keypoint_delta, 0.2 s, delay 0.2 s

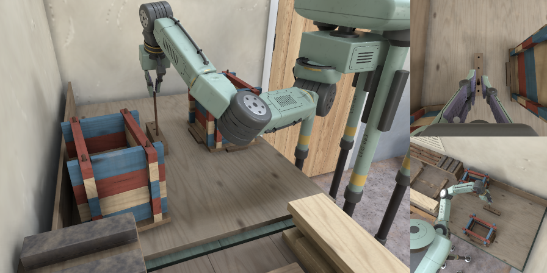R -162 303 904, -15 91 38, 93 0 36, 11. Base. Camera 1340, 1 47 88, 100 -1 0

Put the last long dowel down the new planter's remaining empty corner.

R500489500510500504490500496 B500500500
